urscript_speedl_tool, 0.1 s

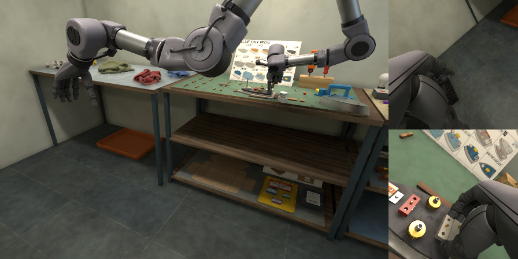R 421 310 1177, 0 100 0, 44 0 90, 36, tips 15 21 124, 23 72 125, 5 72 125, -12 43 55, -28 41 51. L -355 216 664, 0 100 0, 85 0 -53, 96, tips 15 12 123, 26 -105 124, 5 -106 125, -16 -106 122, -40 -102 103. Base. Camera 1141, 0 43 90, 100 -1 0

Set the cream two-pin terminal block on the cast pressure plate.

speedl(in_tool([0.000, 0.000, 0.000, 0.00, 0.00, 0.00]), a=5) # right
rq_move(157) # right
set_thumb([0.000, 0.000, 0.000]) # right
set_index([0.000, 0.000, 0.000]) # right
set_middle([0.000, 0.000, 0.000]) # right
set_ring([0.000, 0.000, 0.000]) # right
set_little([0.000, 0.000, 0.000]) # right
speedl(in_tool([0.000, 0.000, 0.000, 0.00, 0.00, 0.00]), a=5) # left
rq_move(0) # left
set_thumb([0.000, 0.000, 0.000]) # left
set_index([0.000, 0.000, 0.000]) # left
set_middle([0.000, 0.000, 0.000]) # left
set_ring([0.000, 0.000, 0.000]) # left
set_little([0.000, 0.000, 0.000]) # left
set_base([0.000, 0.000, 0.00])
